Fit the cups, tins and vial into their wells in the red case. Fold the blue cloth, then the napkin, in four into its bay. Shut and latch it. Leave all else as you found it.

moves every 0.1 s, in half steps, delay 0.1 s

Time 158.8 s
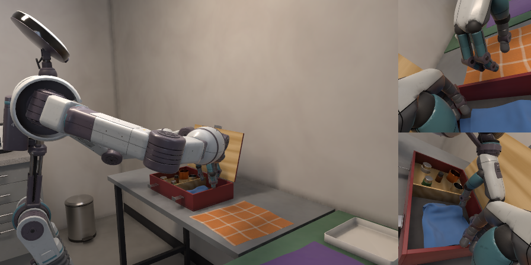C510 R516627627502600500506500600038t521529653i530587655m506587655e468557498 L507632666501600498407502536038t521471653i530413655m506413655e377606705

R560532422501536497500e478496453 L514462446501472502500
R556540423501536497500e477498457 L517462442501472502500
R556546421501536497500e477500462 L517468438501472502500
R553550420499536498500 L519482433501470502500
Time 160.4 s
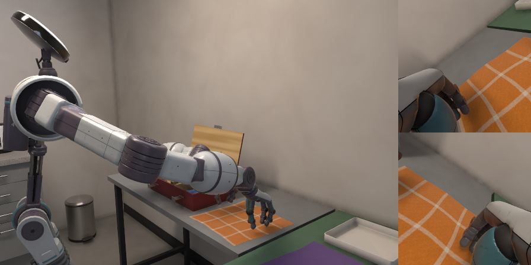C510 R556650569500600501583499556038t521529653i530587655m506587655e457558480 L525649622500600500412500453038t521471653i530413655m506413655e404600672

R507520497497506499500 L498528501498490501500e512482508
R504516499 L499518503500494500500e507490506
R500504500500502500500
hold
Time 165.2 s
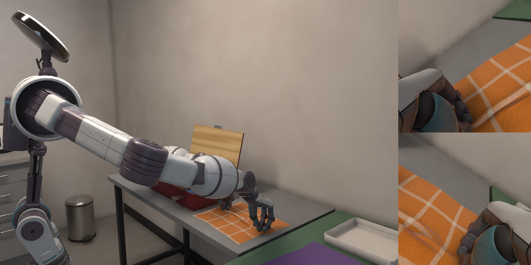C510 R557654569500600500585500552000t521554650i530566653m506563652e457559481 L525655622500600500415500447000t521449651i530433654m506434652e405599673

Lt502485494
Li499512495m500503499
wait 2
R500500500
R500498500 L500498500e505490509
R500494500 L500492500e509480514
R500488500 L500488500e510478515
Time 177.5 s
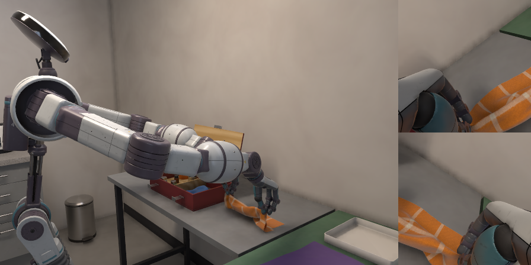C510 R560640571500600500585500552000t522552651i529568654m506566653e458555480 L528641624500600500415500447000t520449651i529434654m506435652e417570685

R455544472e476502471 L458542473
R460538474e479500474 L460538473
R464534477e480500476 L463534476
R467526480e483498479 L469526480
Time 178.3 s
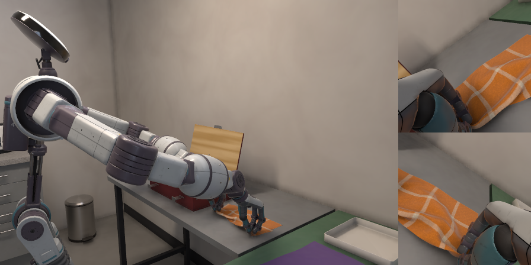C510 R546652563500600500585500552000t522552651i529568654m506566653e451555472 L514653615501600500415501447000t520449651i529434654m506435652e414577686

hold
hold
hold
hold
Rt502513495i500489496m500498499 Lt503487495i500510496m500501499
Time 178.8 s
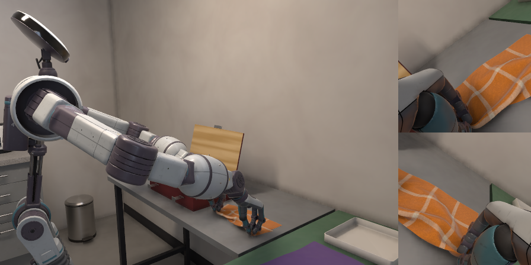C510 R546652563500600500585500553000t522552651i529568654m506566653e451555472 L514653615500600500415500447000t520449651i529434654m506435652e414577686

Rt501502499i500498499m500504500 Lt502498499i500501499m500495501
Rt500490501i500507500m500511501 Lt501510502i501491501m500488502
Rt500485502i500511501m500512502 Lt501514502i500487501m500487502
Rt500485502i500511501m500509501 Lt501514502i500488501
Rt500492501i500506501 Li500494500
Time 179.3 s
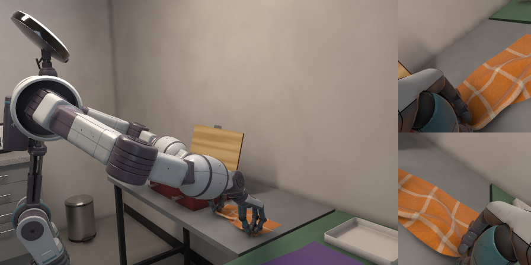C510 R546652563500600500585500553011t522544652i530574654m506576654e451555472 L514653615500600500415500447010t521456653i530426654m506425654e414577686

Rt500498500i500501500m500501500 Lt500502500
hold
R500488500t500498500i500502500m500503500 L500488500t500502500i500498500m500497500
R500466500t500497500i500503500 L499468498t500503500i500497500e505480509
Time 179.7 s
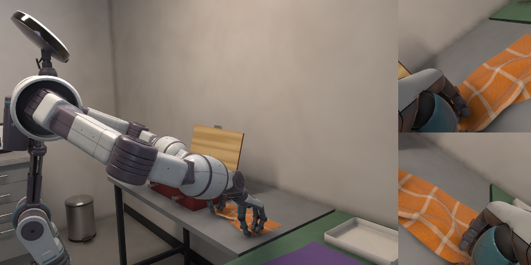C510 R546652563500600500585500553023t522537653i530579655m506579655e451555471 L514653615500600500415500447022t522463653i530420654m506421655e414577686

R502450506500494500500m500503500 L501452497501506502500m500497500e508468514
R503448514500484500500t500495500i500505500m500505500 L504448494501516502500t500506500i500495500m500495500e506468517
R503464520500474500500t500497500i500502500m500502500 L507462489499526503500t500503500i500497500m500497500e503474518
R507482523501468502500t500495500i500505500m500505500 L512482487500532500500t500505500i500495500m500495500e500482517
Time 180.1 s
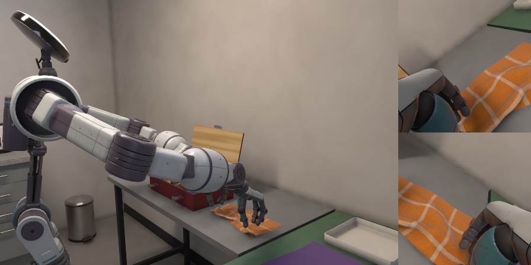C510 R547643564500600500582500557030t521533653i530583655m506583654e451552470 L515644614500600500412500452029t521467653i530417654m506417655e415572688

R508496527501464502500t500498500i500502500m500501500 L514496486500536500500t500502500i500498500m500498500e499488515
R507502529501464502500t500496500i500504500m500504500 L511502483498536501500t500504500i500496500m500496500e499490513
R506498528500464500500t500498500i500502500m500502500 L513498484497536499500i500498500m500498500
R506496528500464500500t500496500i500503500m500504500 L511496485497536499500t500504500i500497500m500497500
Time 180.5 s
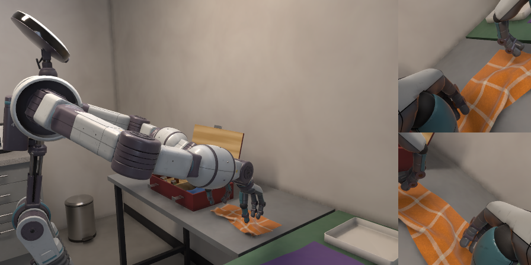C510 R548641569500600500565500576038t521529653i530587655m506587654e454553474 L517642611499600501403500476038t521471653i530413654m506412655e415568691

R506500526500464500500t500498500m500502500 L511500485498538501500
R506502528500462500500t500497500i500503500m500503500 L511500485500538500500t500503500i500497500m500497500
R508500527501462502500 L513500484498536501500e504486505
R508502527501464502500t500497500i500503500m500503500 L513502484498536501500t500503500i500497500m500497500e505484502
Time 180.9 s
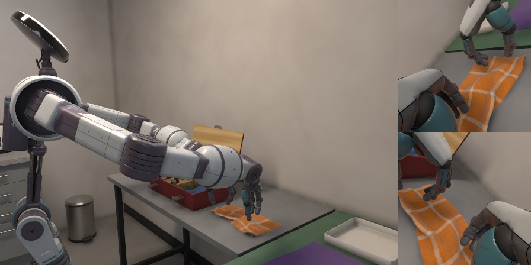C510 R549640576501600500538500592045t521526653i530591655m506591654e459558483 L519642607500600501400500507046t521475653i530409654m506409655e416565692

R508500527500464500500 L511500485498536501500e506486500
R506498528500464500500t500497500i500503500m500503500 L511498483498536501500t500503500i500498500m500498500e505488496
R504498528500464500500 L511500485497536499500t500503500i500498500m500498500e506490493
R507500529500464500500t501497500i500502500m500502500 L511500485497538499500i500498500m500498500
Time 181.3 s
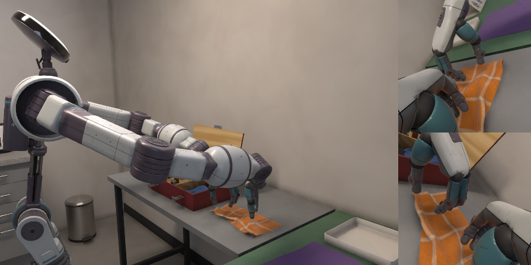C510 R551640582500600501512499599051t521523653i530594655m506594654e464561493 L522642603499600501406499534051t521478653i530406654m506406655e417562691

R509502529500462500500i500502500m500502500 L511500483498538501500t500502500i500497500m500497500
R509500529498462501500t500497500i500502500m500502500 L513500482498536501500t500502500
R506498528498464501500t500497500i500502500m500502500e527500567 L513500484500536500500t500503500i500497500m500498500
R506500528498464501500t500497500i500502500m500502500e526498569 L511500485500536500500m500498500
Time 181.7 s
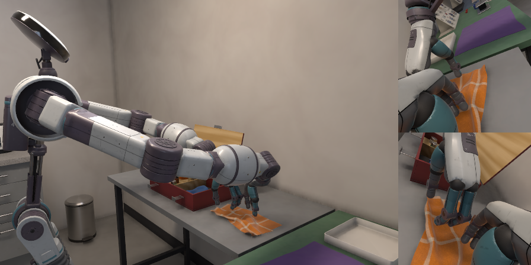C510 R552640588501600501483499599057t521520653i530596655m506597655e469564507 L525642600500600501419500559057t521480653i530403654m506403655e419562687

R508498527498464501500i500502500m500502500e526500574 L511498483498536501500t501503500i500498500m500498500
R506502528498464501500t500498500i500503500m500502500e524500579 L511502485498536501500i500498500m500498500
R503506531498468501500t500498500m500502500 L514508480500534500500t500502500i500498500m500498500
R496518536498472501500t500498500i500502500m500502500 L520518473500528500500
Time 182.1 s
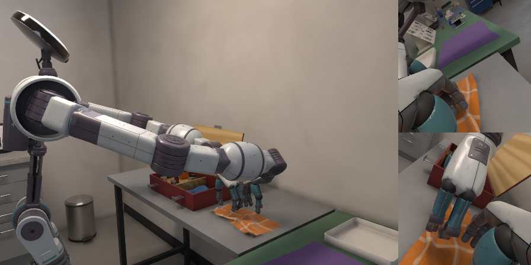C510 R554641594501600501457499590062t521517653i530599655m506599655e474564522 L527642596500600500438500578062t522483653i530401654m505401655e422565679

R488536535498480501500 L518538468500518500500t500501500
R485546529 L516546470
R490542519 L514540480
R495536510 L507536491
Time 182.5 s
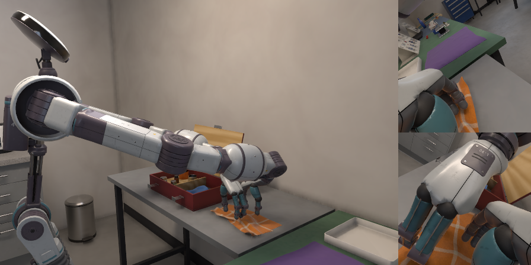C510 R551648601500600501447499585064t521516653i530600655m506601655e475568532 L531650590499600500447500585064t521484653i530400654m505400655e423571665

R497526503 L502526499
L498514501
hold
hold
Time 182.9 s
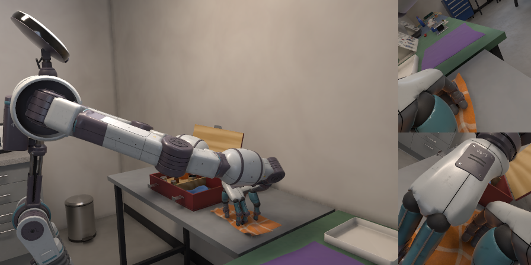C510 R551653602500600500447500585064t521516653i530600655m506601655e474570533 L531654589500600500447500585064t521484653i530400654m505400655e423572663

L500500500500502500500
R500502500
L500500500500500500500
R500488500 L500490500e504488509
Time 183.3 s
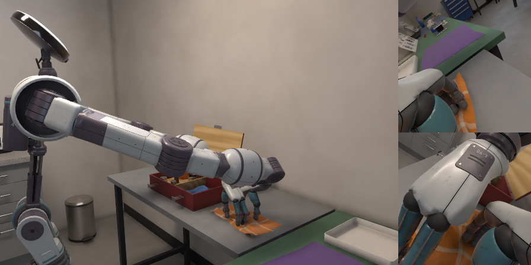C510 R551653602500600500447500585064t521516653i530600655m506601655e474570533 L531654589500600500447500585064t521484653i530400654m505400655e423573662

R500468500 L500470500
R507456491502506499500t500501500i500499500m500498500 L505456496500502496500t500497500i500502500m500501500
R515460477508514499500e497482454 L511460485504504488500t500491500i500506500m500503500
R522474462512522498500t500503500i500497500m500497500 L519472478506508483500t500499500i500501500m500502500
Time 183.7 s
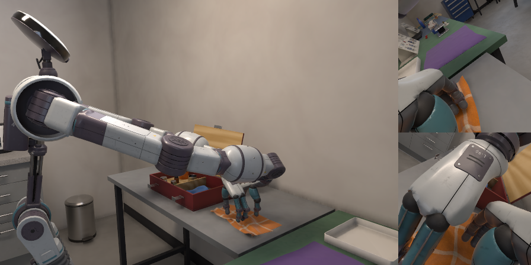C510 R552646601501600501450499587064t521516653i530600655m506600655e474566527 L532647589503600501448501585062t521483653i530401654m505400655e424568666

R529486453514528497500t500504500m500499500 L527484469508510476500t500498500i500503500m500504500
R532496449516532496500t501509499i500494499m500498499 L532496466510512470500t500497500i500505500m500505500
R534498449518534495500t500502500i500498500m500497500 L532500466510512470500t500496500i500505500m500505500
R533494451518532495500t500503500i500496500m500495500 L531496469510512470500t500496500i500505500m500505500e506494476
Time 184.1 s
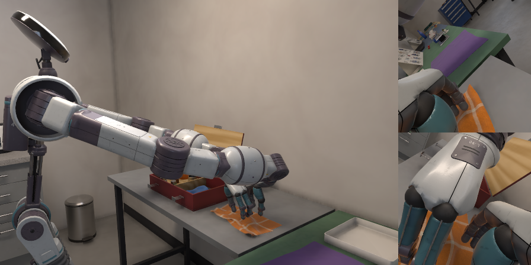C510 R558643591504599511469491595054t522522653i530595654m506597654e471568513 L539645582521597506455504589052t521478653i530406655m506405655e425567662

R532494449518532495500i500497500 L530496467510512470500t500496500i500505500m500505500e504494477
R532496449516532496500t500503500i500495500m500495500 L530498467509512469500t500494500i500505500m500505500e503500475
R530500450516534496500t500503500i500496500m500496500 L531502469510512470500t500491500i500505500m500505500e500512472
R529506457515530494500t500503500i500496500m500496500 L529504470509510473500t500491500i500505500m500505500e497518469
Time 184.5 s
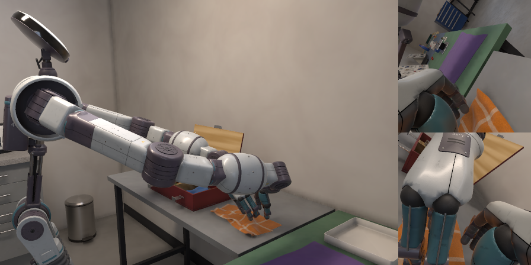C510 R566642581510597521492480598047t522524653i530591654m506592654e465569502 L546644576543590510464506593040t522473653i530412654m506411655e426567656

R520524467511522496500t500499500i500499500m501500500 L523520476507508478500t500497500i500505500m500505500e494522468
R512534481507512497500t500505500i500496500m500498500 L516530485504506483500t500497500i500505500m500505500
R506536493t499500500i500499500m500499500 L509534495t500497499i500503499m500502499
R503526501t500501500i500499500m500499500 L502526499t499500500i500501500m500501500
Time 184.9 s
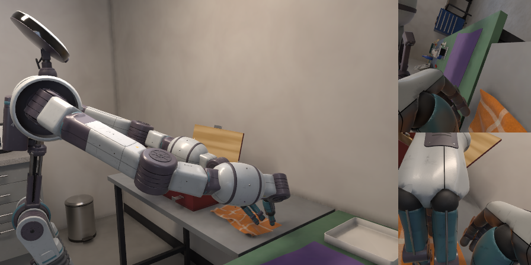C510 R569646575515595526505473596043t522525653i530588655m506590654e463573499 L551647571555583511470507595029t522467653i530418655m506417655e425571650

R499514503t500501500i500501500 L500512500t500499500i500501500m500501500
Rt500501500i500501500 Lt501493498i500505499m500504499
Lt500500501i500500501m500501500
Lt500497500i500501500m500501500
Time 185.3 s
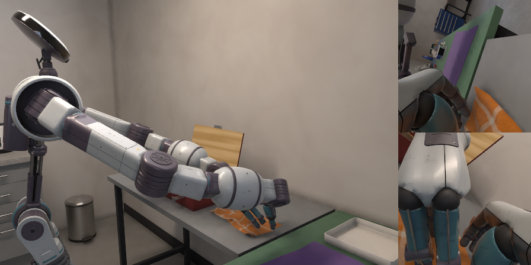C510 R570649575516595526505473596041t521527653i530588655m506588654e463574501 L552650571556582511471507595024t522464653i530420654m506419654e425573648

Lt499503501i500497501m500499501
Li500499500
L501502502
Lt500501500
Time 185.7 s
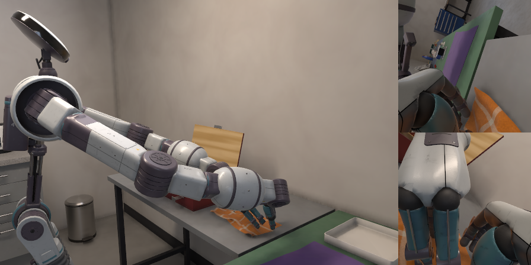C510 R570649575516595526505473596041t521527653i530588655m506588654e463575501 L552650571556582511471507595024t521464653i530420655m506419655e424573648

hold
hold
hold
R501504502
R500510504
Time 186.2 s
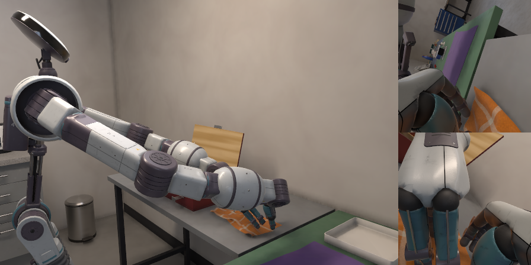C510 R570649575516595526505473596041t521527653i530588655m506588654e463574501 L552650571556582511471507595025t521465653i530419655m506419655e424573648

R500514504
R499510503
R501506502
R500506500
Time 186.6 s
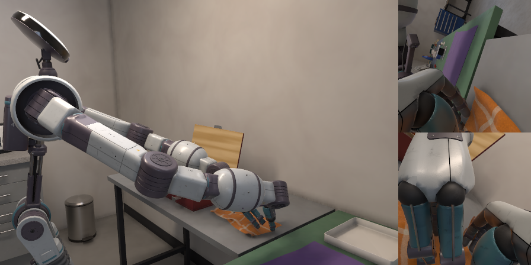C510 R570651575516595526505473596040t521528653i530588655m506588654e463576502 L552650571556582511471507595025t521465653i530419655m506419655e424573648

hold
R501506502
Rt500499501
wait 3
Rt500498500
L503502501
L503510501
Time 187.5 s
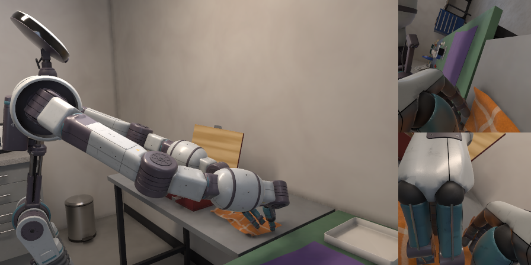C510 R570651575516595525506473596040t521529653i530588655m506588654e463575502 L551650571556582511471507595025t521465653i530419655m506419655e424573648

L502518499
L502516499
hold
L503502501
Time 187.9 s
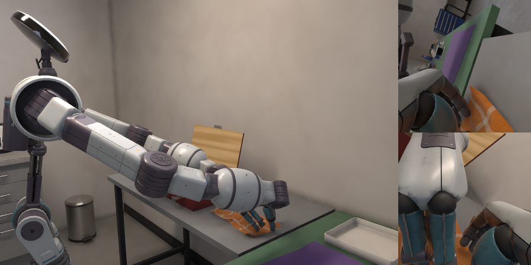C510 R570651575516595525506473596040t521528653i530588655m506588654e463575502 L551653571556582511471507595025t521465653i530419655m506419655e424575646

Rt500498501 L501504502
Rt500497501
L500504500
L495504493
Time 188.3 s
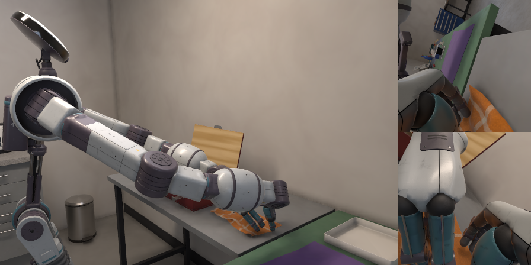C510 R570651575516595525506473596040t521528653i530588655m506588654e463575502 L551653571556582511471507595025t521465653i530419655m506419655e424575646

L491504486
L487504483
R500506500t500497500 L487504483
L488506485
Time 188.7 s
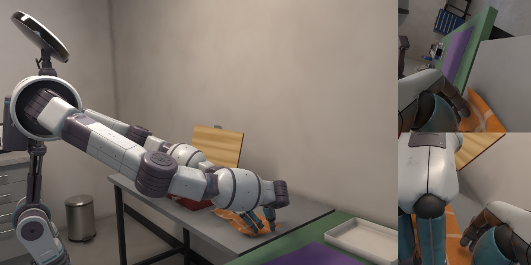C510 R570651575516595525505473596040t521528654i530588655m506588654e463575502 L549654569556582511470507595025t521465653i530420655m506419655e423576647

L486506486
L485506484
R501506502 L487504483i501498500
L491504488
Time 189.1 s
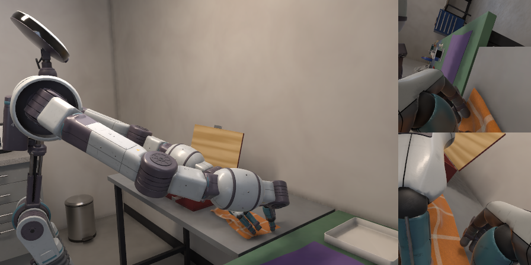C510 R570651575516595526505473596040t521528653i530588655m506588654e463576502 L547654566556582511470507595024t521465653i529421654m506419655e423576648

Li501497501
hold
hold
R500506500t501498500 Li501497501
R502498499500500500500
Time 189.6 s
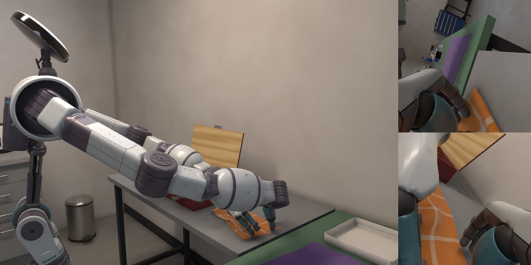C510 R570651575516595526505473596041t521527653i530588655m506588654e463576502 L545654565556582511470507595024t521465653i530420654m506419655e423576649

R500492500 Li501497501
R496486495
R488488485t500501500 Li501496501
R483496479
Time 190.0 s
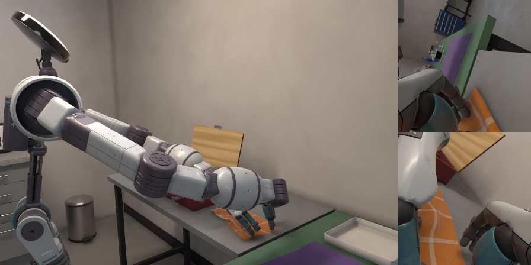C510 R569649575516595525505474596042t522526653i530588655m506588654e462575500 L545654565556582511470507595024t521465653i530420654m506419655e423576649

R481504477
R485510482t499501500 Li500496501
R493514492
R498514501 Li500495501
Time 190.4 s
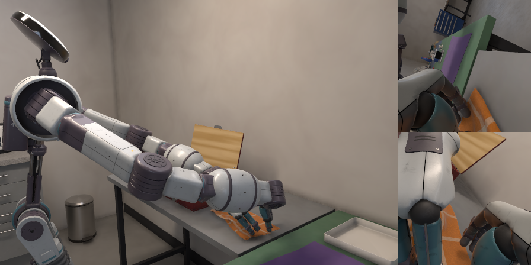C510 R565650571516595525505473596041t522527653i530588655m506588654e459574494 L545654565556582511470507595025t521465653i530420655m506419655e423576649

hold
hold
hold
hold
hold
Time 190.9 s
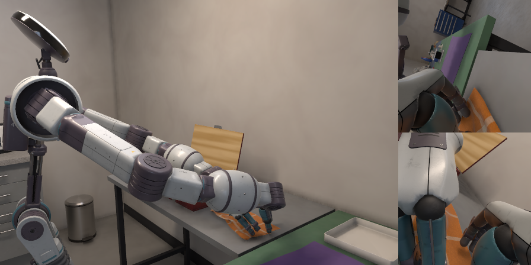C510 R565651571516595526505473596041t521527653i530588655m506588654e459575495 L545654565556582511471507595025t521465653i530419655m506419655e423576649

hold
R502504499
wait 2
Li501497501
R500506500
R500510500
R502512499
hold
Rt501499501 Li501498500
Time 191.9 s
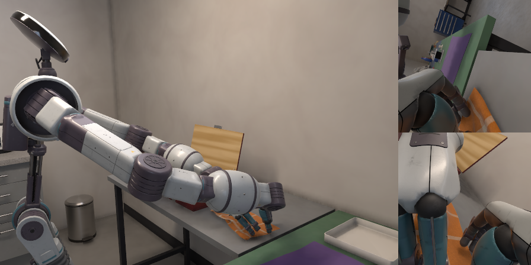C510 R565651571516595525506474596039t521529653i530588655m506588654e459575495 L545654565556582511470507595025t521465653i530418655m506419655e423576649

hold
R501512502t501498501 L501506497
R501512502
hold
Rt501497500
Li500499500
Rt501496501 L501504497
L501502497
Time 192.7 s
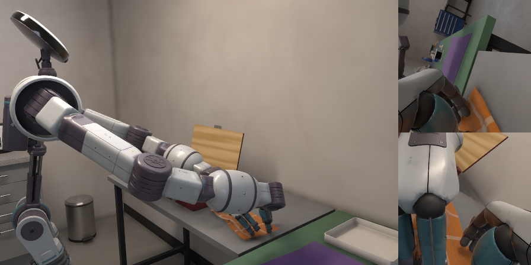C510 R565651571516596525506474596039t521529653i530588655m506588654e459575495 L545654565556582511470508595025t521465653i530418654m506419655e423576649

L499502496
L494502496i500500501
R501510502t501496501 L492502495
L492502495
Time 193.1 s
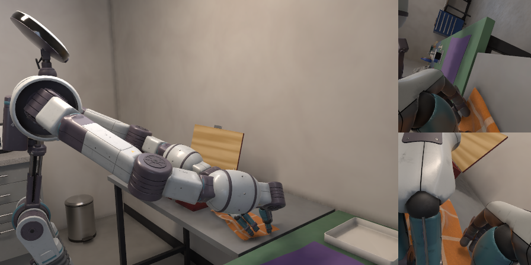C510 R565651571516596525506474596040t521528653i530588655m506588654e459575495 L544654564556582511470507595025t521465653i530418655m506419655e423576650

Rt501496500 L493504492i501500500
L493504494i501500500
Rt501496500 L492504495
L492504495
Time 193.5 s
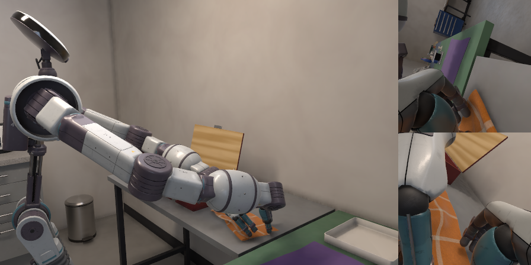C510 R565651571516595525505474596041t521528653i530588655m506588654e459575495 L542654563556582511470507595025t521465653i530419655m506419655e423577651

R500512500 L491504493
L491504493
L491504493
L491504493
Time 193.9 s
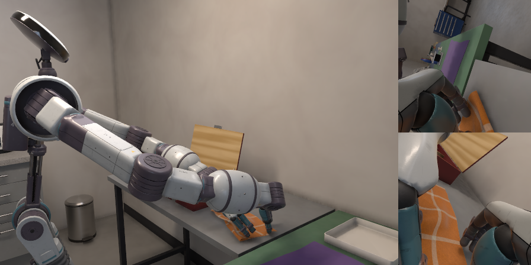C510 R565651571516595525505474596041t521528653i530588655m506588654e459575495 L540654562556582511470507595025t521465653i530419655m506419655e422578652

hold
Rt501497501 Li500500499
hold
hold
R500492500 L500484500e498504507
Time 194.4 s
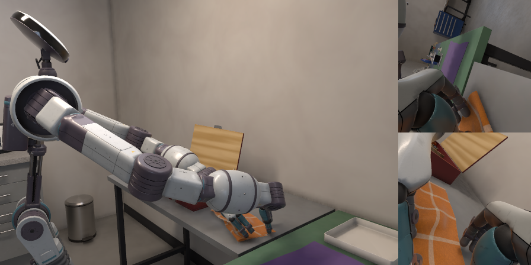C510 R565651571516595525505474596040t521528653i530588655m506588654e459575495 L539654561556582511470507595025t521465653i530419654m506419655e422578653

R500474500t501495501i500501500m500501500 L501462502t500502500i500498500m500498499e495506515
R497456508498496501500t500498500 L497450510500500504500m500498500e500492522
R487454518494490502500i500502500m500502500 L493454520498498511500t500502500i500498501m500498500
R479472534491484505500t499500499i500503500m500503500 L487472533495498521500t500505500i500496500m500496500
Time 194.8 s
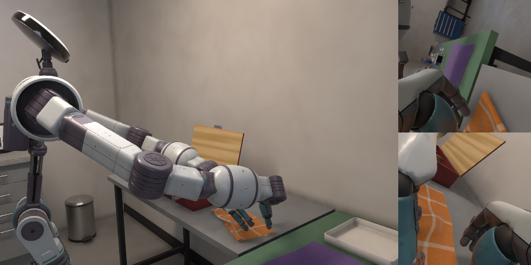C510 R564643573515596524502476597045t522524654i530589655m506590654e460571493 L538645563553584511470506595029t521466653i530417654m506417654e422577657

R470496546488478507500i500502500m500502500 L483490545492498531500t500502500i500498500m500498500
R471504552485476506500t500497500i500504500m500504500 L484498553491496533500t500505500i500496500m500495500
R472502549483474506500t500499500i500502500m500502500 L484496553491496533500t500501500i500499500m500498500
R469498548484474508500t500496500i500505500m500504500e529486547 L481496550492496535500t500505500i500496500m500496500
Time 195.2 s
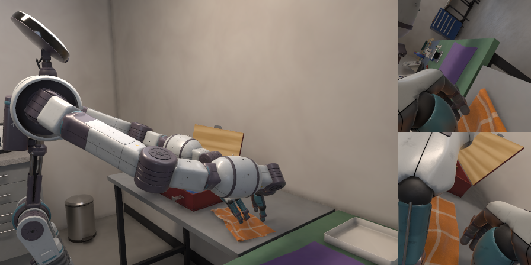C510 R558643583508598516486486598050t522523653i530593655m506594654e464570500 L534643573533594507467504594037t521471653i530413654m506413654e422574663

R467498549484476508500t500499500i500501500m500501500e527486548 L481496550492496535500t500501500i500499500m500499500
R467500549483476506500t500495500i500504500m500504500e524490551 L482498548491498533500t500505500i500495500m500496500
R471504547485476506500t500498500i500501500m500501500e522494553 L484500547492498531500t500501500i500498500m500499500e506482504
R478518538487482505500t500495500i500504500m500504500 L485514540495496526500t500505500i500495500m500496500e506488500
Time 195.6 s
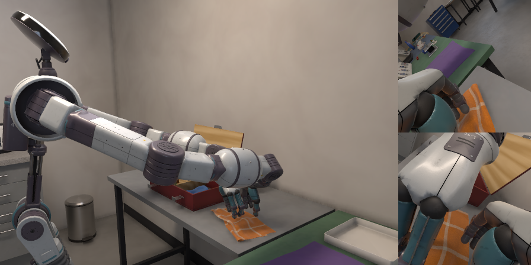C510 R551642593502600505469496595057t521519653i530597655m506597654e470567510 L529642583510600502464502593044t521474653i530410654m505410654e422572666

R484532525491488504500t500496500i500504500m500504500 L490530530497498520500t500507500i500494500m500493500e502504489
R492538512495494504500 L494538513498498511500t500510500i500491500m500490500e499516481
R497536503 L499536503i500493500e497514482
R499532498 L500532500e497512482
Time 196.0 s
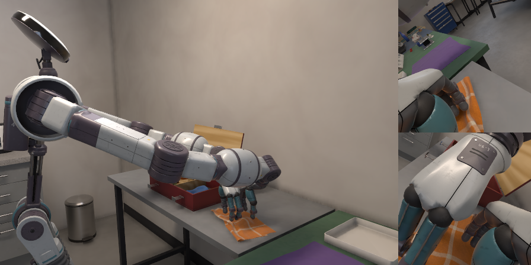C510 R548649596499600500463499593064t521516653i530600655m506600654e471569516 L527648587500600500463500593059t521482653i530402654m505402655e422573664

R497532499 L498532501e498512484
R497522499 L498522501e501510491
L502506499500500500500e501502497
hold
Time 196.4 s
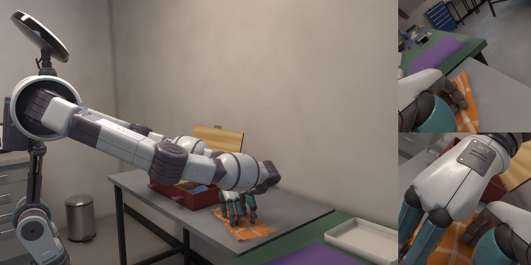C510 R548653596499600500463499593065t521515653i530600655m506601654e471571518 L527653587500600500463500593064t521484653i530400654m505400655e422575661

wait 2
Ri500501500
hold
L500502500
R500504500 L500504500
L500506500
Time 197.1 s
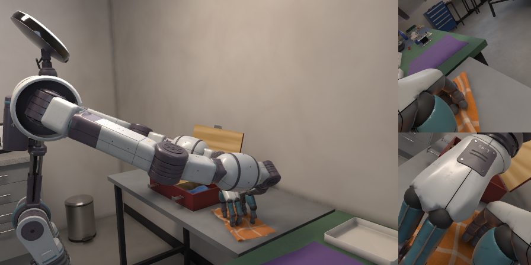C510 R548653596499600500463499593065t521515653i530600655m506601654e471571518 L527653587500600500463500593064t521484653i530400654m505400655e422575661

R500506500 L500508500
L500508500
L500508500
hold
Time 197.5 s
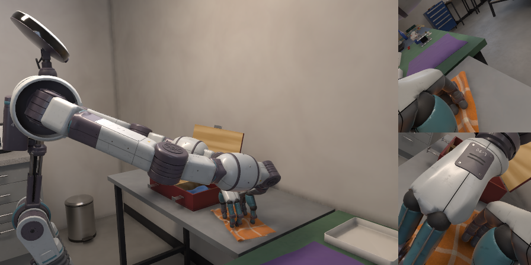C510 R548653596499600500463499593065t521515653i530600654m506601654e471571518 L527655587500600500463500593064t521484653i530400654m505400654e422576660

Ri500501500 L501508502t501501500
hold
Li499499500m501499500
R503508501t501504500i500497500m500497500 Lt501495500i500503500m500503500
Rt501507500i500493500m500493500 L500506500t500492500i500507500m500507500
R502506499t500511500i500490500m500490500 Lt500489500i500510500m500510500
